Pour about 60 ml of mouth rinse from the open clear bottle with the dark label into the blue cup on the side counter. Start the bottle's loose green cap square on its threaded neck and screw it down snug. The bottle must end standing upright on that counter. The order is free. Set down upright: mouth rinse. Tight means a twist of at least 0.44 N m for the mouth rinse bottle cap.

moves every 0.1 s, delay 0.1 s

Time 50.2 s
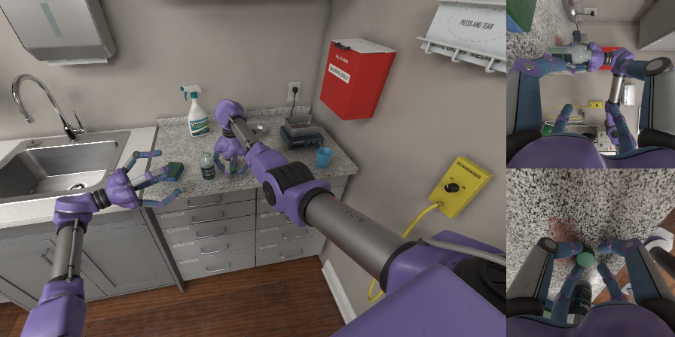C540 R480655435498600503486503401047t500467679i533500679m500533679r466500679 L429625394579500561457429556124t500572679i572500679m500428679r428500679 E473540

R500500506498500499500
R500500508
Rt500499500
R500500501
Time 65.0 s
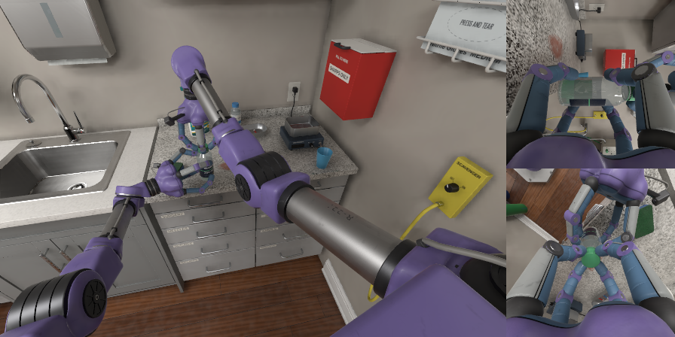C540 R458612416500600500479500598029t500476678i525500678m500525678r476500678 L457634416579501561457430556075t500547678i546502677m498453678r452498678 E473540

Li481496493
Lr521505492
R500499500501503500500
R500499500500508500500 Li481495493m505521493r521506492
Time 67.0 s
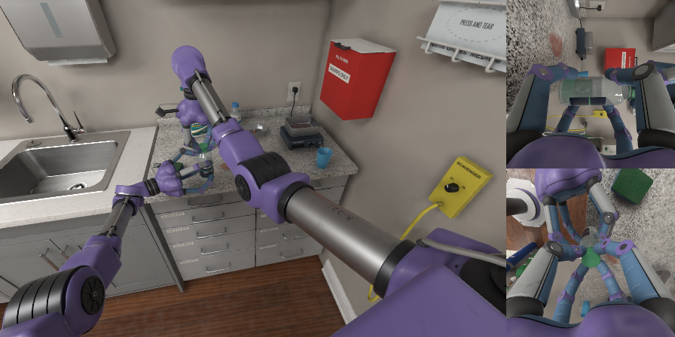C540 R458612416500600500545500589029t500476678i525495678m504524678r478505678 L457634415580501560458430557075t500549679i546502678m498454677r453500677 E473540

R501499501501506499500t502521488i467513478r530487480 L500501501501498500500i480491492m509518494r520510493
R500500501501506499500t502521488m487471482
R500500501501506500500t502521488i467514478r530486480
R500499500500499500500t502521488i467515478m486471482r530485480 L500500500500500500500
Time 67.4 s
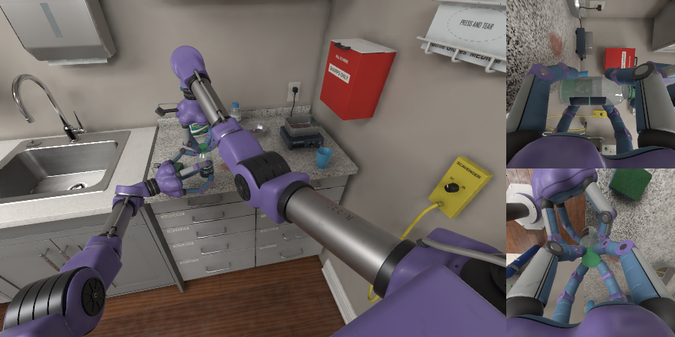C540 R458612416500600500550500587029t500476678i525495678m504524678r477505678 L457634415580501560458430558075t500549679i546502678m498455677r453500677 E473540

R501499500500497500500t502521488 Li479490492m510517495r519511494
Rt502521488i467515478r531485480
Rt502521488
R500500501t502521488i468515478r531485479
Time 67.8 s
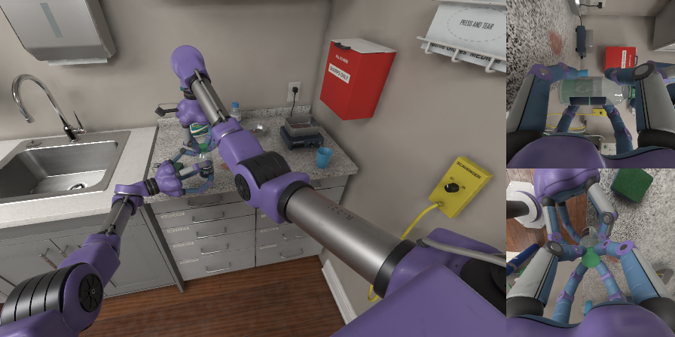C540 R458611416500600499547501588029t500476678i525497678m502524678r477503678 L457634415581502559459431559075t500549679i546502679m498455677r453500677 E473540

Rt502521488r531484479 L500500500500500500500
Rt502521488i468516478m487471482
Rt502521488r532484479 Li479490491m511517494r519512493
Rt502521488i468516479
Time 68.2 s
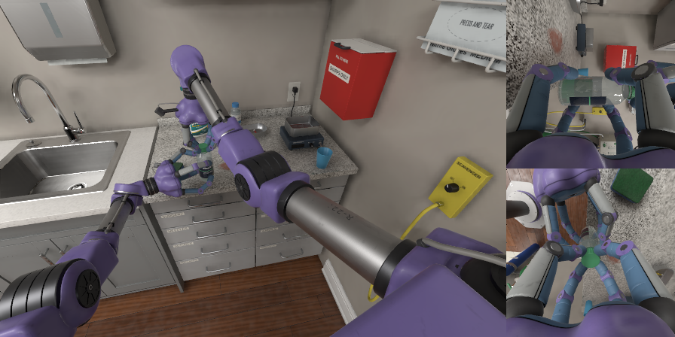C540 R458611416500600499547501588029t500476678i524498678m501524678r476502678 L457634414582502557459431560075t500549679i547502679m498455677r453501677 E473540

Rt502520488i469516479m489472482r532484479 Lt500483494i481496493m506515496r518506495
Rt502518490i473516482m489475485r528484482 L500501503502497500500t500492497i491496497m504507498r508504498
Rt502516491i476514485m489478487r526485484 L499501504t500500499i500499500m500499500r499500500
Rt502515492i478513487m490480488r524487486 L499501503502497500500t500502500i503499500m500496501r497501501
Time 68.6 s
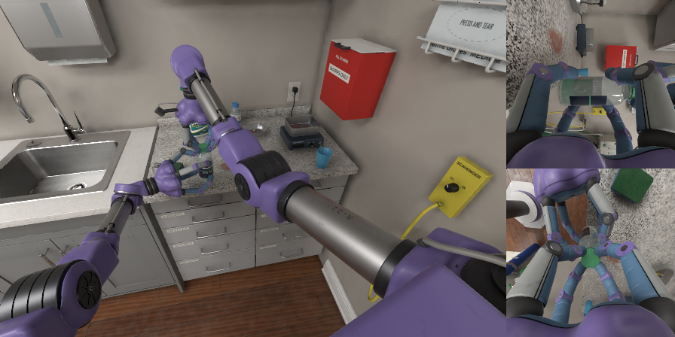C540 R458611416500600499547501588030t500476678i523500677m498525678r475500679 L458634414581502558459431560074t500550679i547504679m498456676r454500677 E473540

Rt502513493i481509489m494481489r524490486 Lt500504500i504498500m500494501r494501501
Rt502510495i489498494m505483491r522500488 L500502501501498500500t500512500i515498500m500485502r485502501
Rt501510496i491494496m509483492r523503489 Lt500518499i521496499m501481501r477501500
Rt501510495i491493495m510483491r524504488 Lt500513499i521495498m501484501r482501500
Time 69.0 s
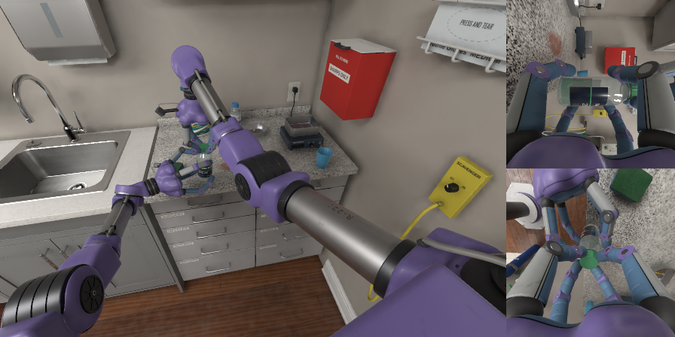C540 R458612416500600499548501588029t500477677i519508675m489525678r472494680 L457634415580501560458430558092t500559679i557503679m498447678r444500678 E473540

Rt501511495i490495495m508484492r524503488 Lt500506500i511497499m501490500r492500500
Li501500500
Rt501512494i487497493r523502488 Li496501501
Lt500499500
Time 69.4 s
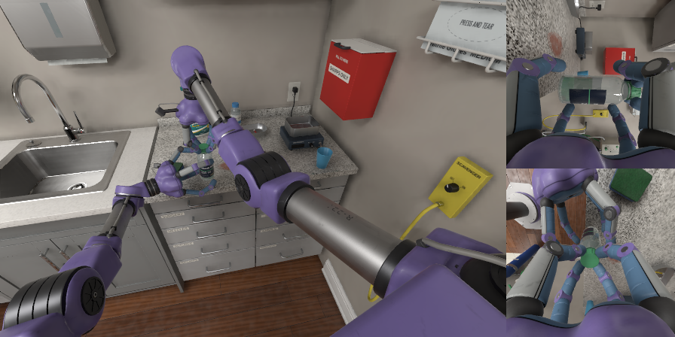C540 R458612416500600500548500587030t500475679i523503677m496525678r474497679 L457634415580501560458430558115t500568679i571500678m500434678r432500678 E473540

hold
L499500500
Rt500513493i485497492r522502488
L496500497
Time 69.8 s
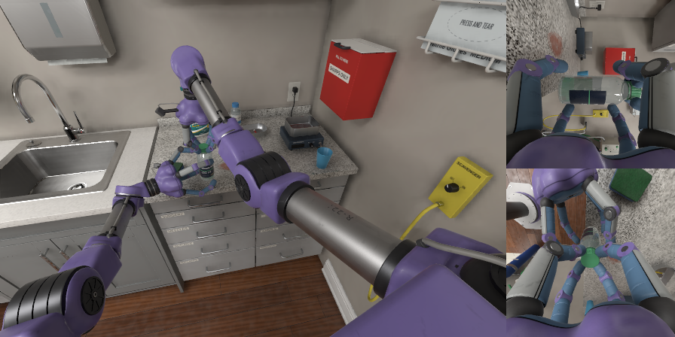C540 R458612416500600500548500587031t500475679i524502678m497525678r475498679 L457634415580501560458430558115t500567679i568500679m500433678r432500678 E473540

L491500493
L483500487
L475498482
R499503506 L468497477
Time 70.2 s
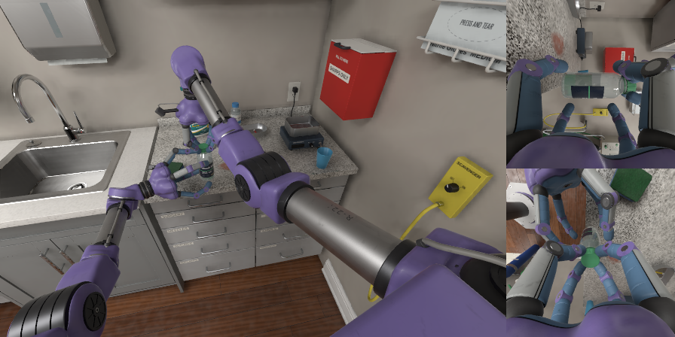C540 R458612416500600500548500588031t500475679i524501678m498525678r475500679 L452634411580501560458430558114t500567679i568500679m500433678r432500678 E473540

R497508514 L464495474
R497514519i484497492m501484491 L466494475
R496517520 L471493478
R497518517 L477493482
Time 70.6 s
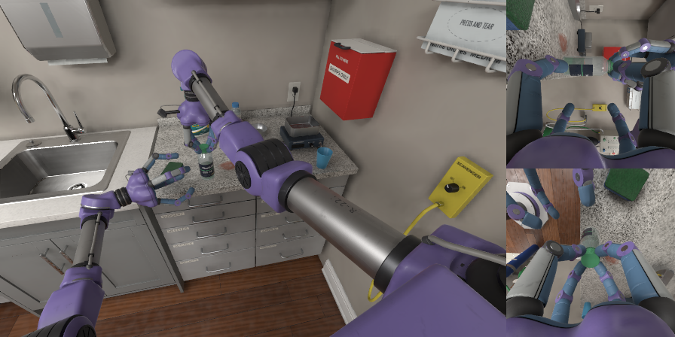C540 R457616422501600499549501587031t500475679i524500678m499525678r475500679 L438632401580502560458430558115t500567679i568500679m500433678r432500678 E473540

R498515511502500501500 L482495487
R499512506 L488497491
R499511503
R499507501
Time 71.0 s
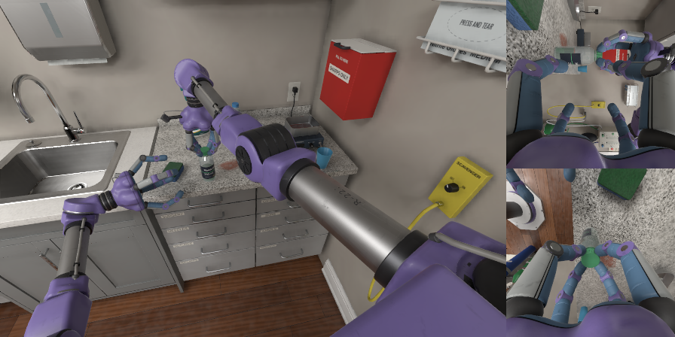C540 R457622426500600500549500587031t500475679i525500678m499525678r475500679 L431630396580501560458430558115t500567679i568500679m500433678r432500678 E473540

R499503500
hold
L500500500
hold
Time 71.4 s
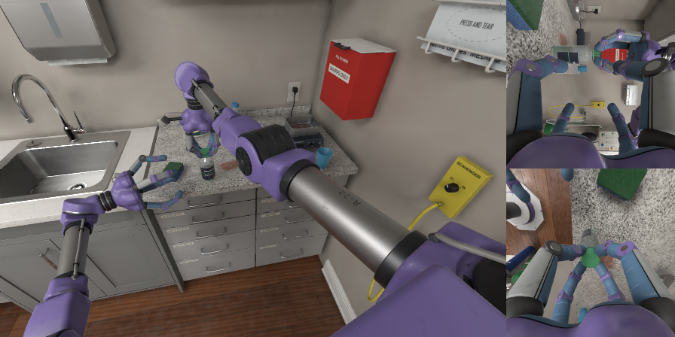C540 R456623426500600501549500587031t500475679i525500678m499525678r475501678 L431630396580501560458430558115t500567679i568500679m500433678r432500678 E473540

R500501500t500511495i487499494m500487494r517499492
Rt500504498i495500498m500495498r507500497
Rt500499500i501500500m500501500r499500500
Rt500497500i503500500m500503500r497500500
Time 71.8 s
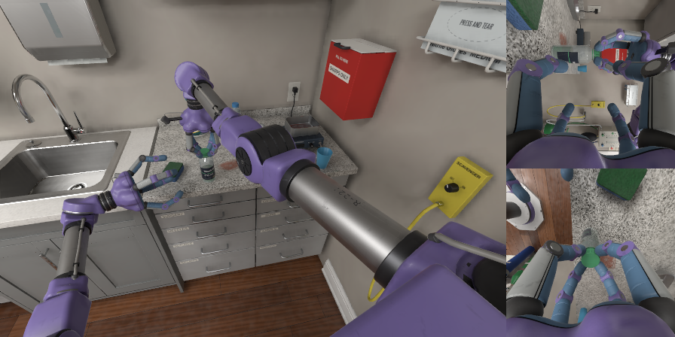C540 R456623426500600501549500587032t500474679i525500678m500526678r475501679 L431630396580501560458430557115t500567679i568500679m500433678r432500678 E473540

Rt500495500i505500500m500505500r495500500
Rt500484500i516500500m500516500r483500500
Rt500480500i521500501m500521501r479500500
Rt500485500i517500501m500516501r483500500
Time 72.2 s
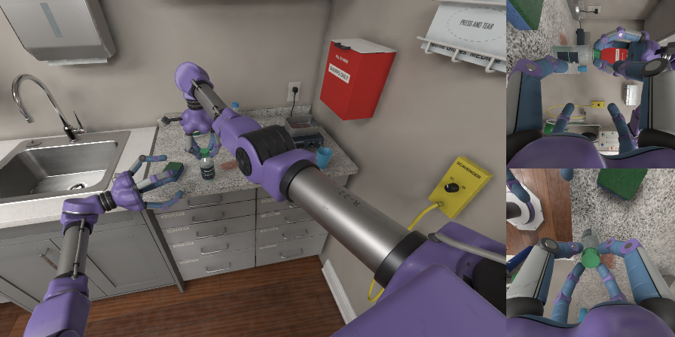C540 R456624426500600500549500587052t500463679i534500678m500535678r465501679 L431630396580501560458430558115t500567679i568500679m500433678r432500678 E473540

Ri509500500
hold
hold
Rr500499500
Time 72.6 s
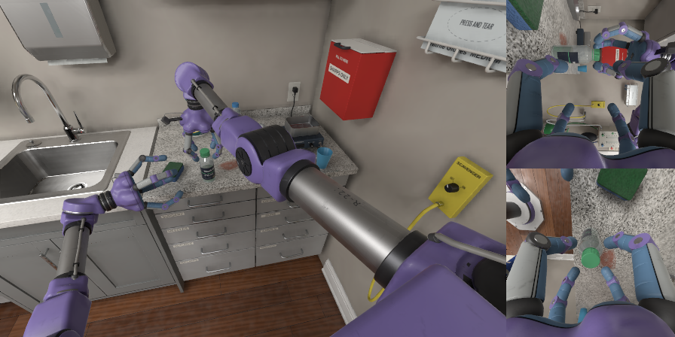C540 R456624426500600501549500587075t500453679i547500679m500547679r452501679 L431630396580501560458430558115t500567679i568500679m500433678r432500678 E473540

hold
hold
R500499500
R500493500501500501500
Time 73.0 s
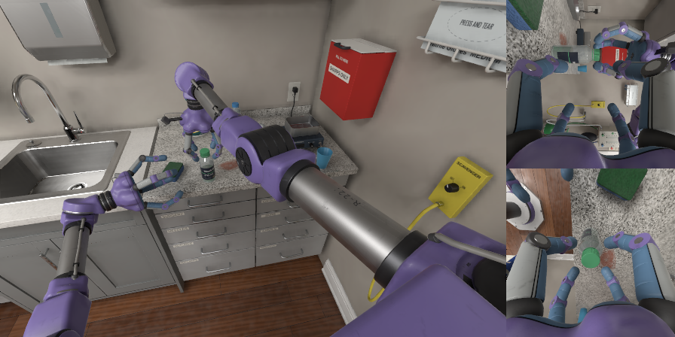C540 R456624426500600501549500587075t500453679i547500679m500547679r452500679 L431630396580501560458430558115t500567679i568500679m500433678r432500678 E473540

R501486498503500502500
R502483496504500502500
R504484493505500503500
R505484491506500504500
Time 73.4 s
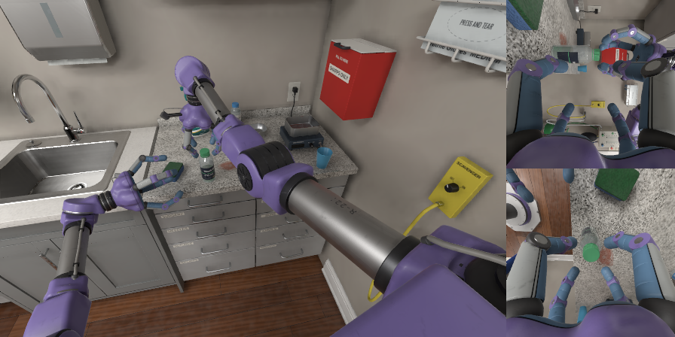C540 R457618425497600505548497587075t500453679i547500679m500547679r452500679 L431630396580501560458430558115t500567679i568500679m500433678r432500678 E473540

R506485490506500504500
R507484488507500504500
R509485485508500505500
R511486482509500506500
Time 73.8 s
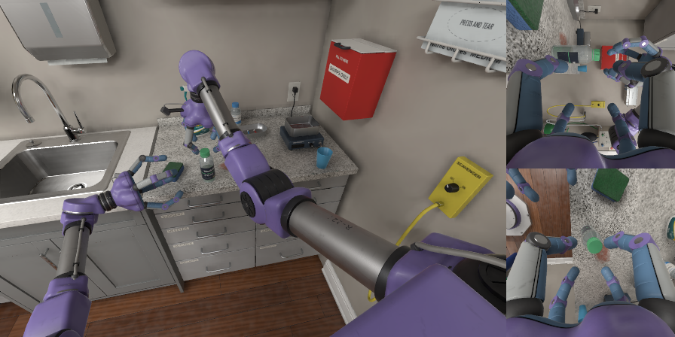C540 R460611421490598516549491587075t500453679i547500679m500547679r452500679 L431630396580501560458430558115t500567679i568500679m500433678r432500678 E473540

R512486482510500506500
R512485481510500506500
R510487483508500505500
R507491488506500504500
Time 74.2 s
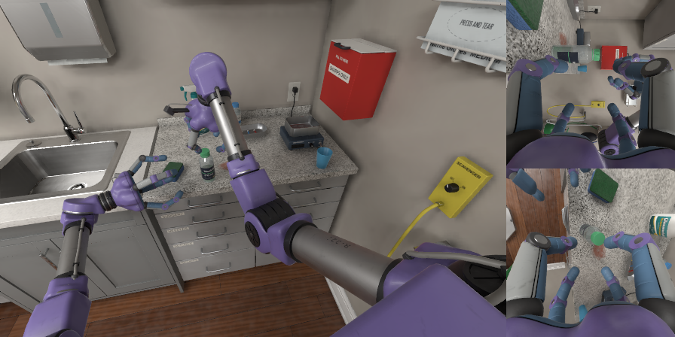C540 R464604414481593531550483585075t500453679i547500679m500547679r452500679 L431630396580501560458430558115t500567679i568500679m500433678r432500678 E473540

R504495494503500502500
L500500500
hold
R499501500
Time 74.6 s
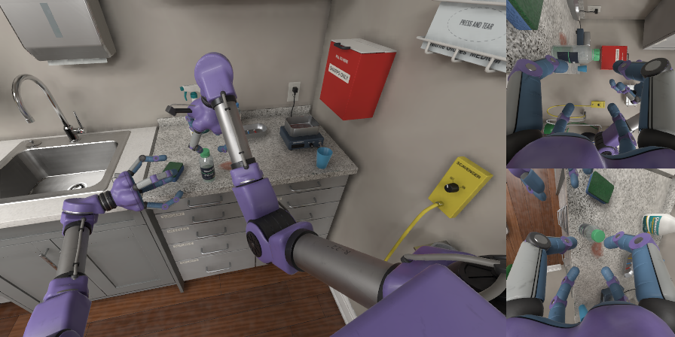C540 R466602412478591534551480584075t500453679i547500679m500547679r452500679 L431630396580501560458430557115t500567679i568500679m500433678r432500678 E473540

R500500500500500500500
R500500500
hold
hold
